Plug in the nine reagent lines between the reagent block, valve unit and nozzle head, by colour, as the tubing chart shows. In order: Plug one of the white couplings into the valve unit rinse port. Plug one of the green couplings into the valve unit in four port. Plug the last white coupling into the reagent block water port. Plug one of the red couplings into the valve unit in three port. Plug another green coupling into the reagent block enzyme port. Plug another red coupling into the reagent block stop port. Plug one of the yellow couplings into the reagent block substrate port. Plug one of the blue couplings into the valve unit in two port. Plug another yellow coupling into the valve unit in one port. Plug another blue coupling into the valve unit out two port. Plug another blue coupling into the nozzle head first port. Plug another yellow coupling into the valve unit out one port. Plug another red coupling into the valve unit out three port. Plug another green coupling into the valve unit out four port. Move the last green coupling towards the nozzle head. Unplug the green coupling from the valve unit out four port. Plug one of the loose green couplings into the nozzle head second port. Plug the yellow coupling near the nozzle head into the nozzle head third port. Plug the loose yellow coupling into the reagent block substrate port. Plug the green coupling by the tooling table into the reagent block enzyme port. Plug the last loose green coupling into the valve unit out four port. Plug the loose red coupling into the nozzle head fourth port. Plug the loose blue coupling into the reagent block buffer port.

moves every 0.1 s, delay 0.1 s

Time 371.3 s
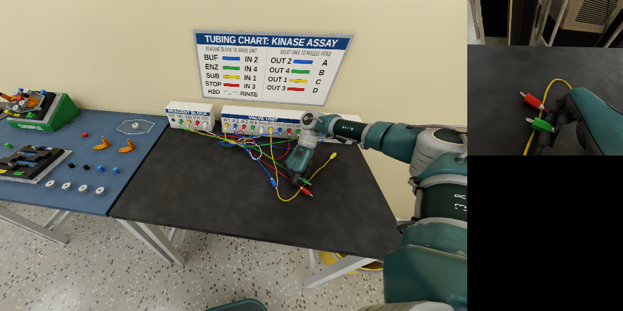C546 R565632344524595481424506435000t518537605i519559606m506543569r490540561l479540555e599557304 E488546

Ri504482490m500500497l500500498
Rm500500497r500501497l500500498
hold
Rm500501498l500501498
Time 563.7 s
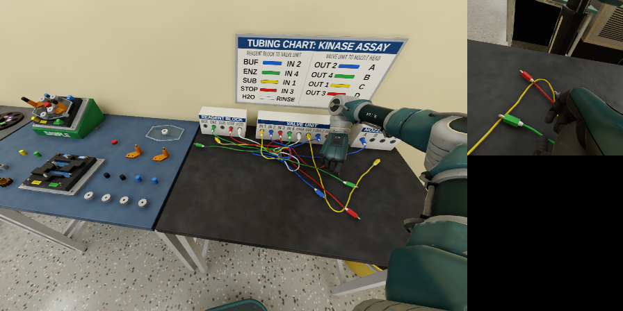C546 R597622349528595487441507419010t518529606i518565608m506543574r490540566l478539559e600551302 E488546

R499499499500500500500
hold
R500500497
R506503491500497500500
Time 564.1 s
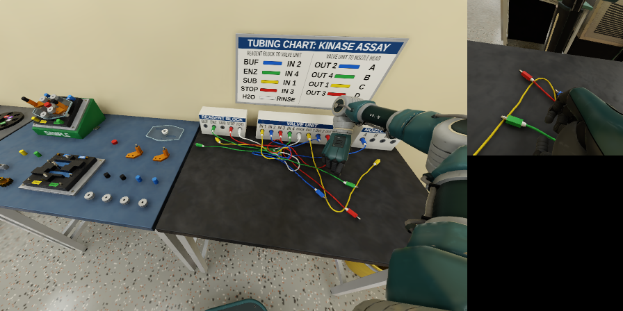C546 R597622349528595487440507420010t518529606i518565608m506543574r490540566l478539559e600551302 E488546

R513507485500494500500
R517512481500493500500
R517515481500493500500
R511517487e504502494
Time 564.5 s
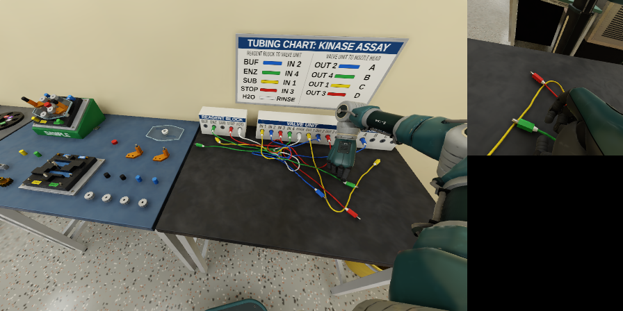C546 R603626343529595489447507415010t518529606i518565608m506543574r490540566l478539559e605552296 E488546

R504516494
R499513499
R498510499
R499505498
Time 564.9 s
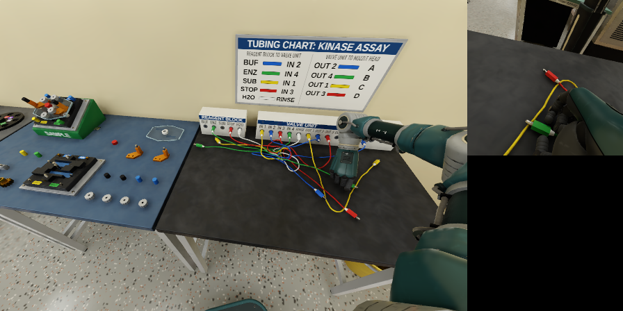C546 R605634341530595489449506414010t518529606i518565608m506543574r490540566l478539559e605554297 E488546

hold
R500501499
hold
Rt500503500i500499501
Rt500505500i500497501
